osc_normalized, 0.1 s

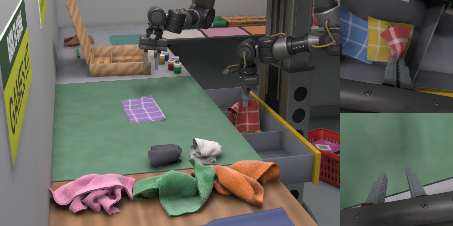R 376 -242 881, 14 -3 -99, 97 -21 14, 36. L 136 113 797, -2 -9 -100, -21 -97 9, 3. Base. Camera 1090 1719 1437, -35 -87 -34, -92 38 -1

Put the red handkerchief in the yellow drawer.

[0.000, 0.000, 0.000, 0.000, 0.000, 0.000, 0.34, 0.010, 0.041, -0.015, -0.016, -0.001, -0.001, 0.93, 0.000, 0.000, 0.000]
